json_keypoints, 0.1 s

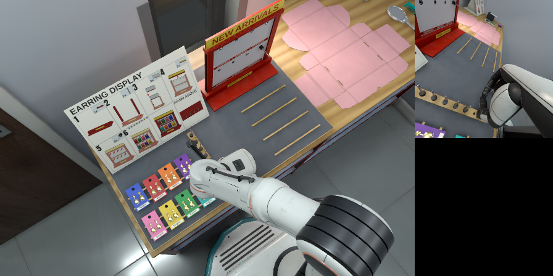R 451 -27 58, 11 5 -99, -11 -99 -6, 0, tips 24 50 155, 26 78 156, 9 62 91, -14 58 81, -31 59 73. Base. Camera 259 200 1096, 30 -20 -93, -56 -83 0
{"arm": {"points": [437.8, -33.4, 177.3, 452.6, -17.4, 58.9, 450.4, -37.3, 57.6], "thumb": [24.1, 50.3, 154.7], "index": [26.1, 78.3, 155.8], "middle": [9.4, 62.0, 91.2], "ring": [-14.2, 58.1, 81.4], "little": [-30.7, 58.6, 73.5]}, "base": [0.0, 0.0, 0.000]}

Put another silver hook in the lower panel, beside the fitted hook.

{"arm": {"points": [432.2, -82.9, 198.9, 462.9, -56.6, 85.5, 458.8, -75.9, 81.7], "thumb": [28.5, 71.5, 143.6], "index": [29.3, 61.2, 146.1], "middle": [9.4, 64.0, 89.2], "ring": [-14.2, 60.1, 79.4], "little": [-30.6, 59.6, 72.5]}, "base": [0.1, 0.0, 0.000]}
